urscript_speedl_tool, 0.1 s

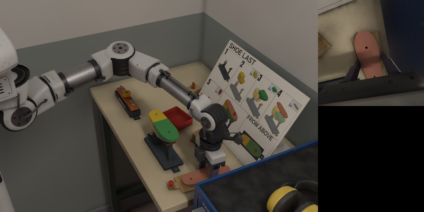R 148 909 882, -1 100 0, 37 0 -93, 62. Base. Camera 930, 0 59 81, 100 1 0

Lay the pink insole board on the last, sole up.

speedl(in_tool([0.000, 0.000, 0.000, 0.00, 0.00, 0.00]), a=5)
rq_move(135)
set_base([0.000, 0.000, 0.00])
